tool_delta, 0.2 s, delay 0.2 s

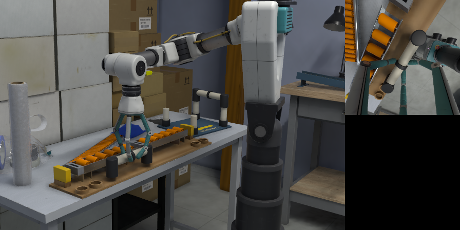R -123 492 1437, 0 100 0, 81 0 -59, 34, tips 0 -27 199, 17 14 198, -17 14 198. Base. Camera 1307, 1 24 97, 100 -2 0

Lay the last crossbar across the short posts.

R563479433500500481485t500512497i493492498m507492498 B500500500
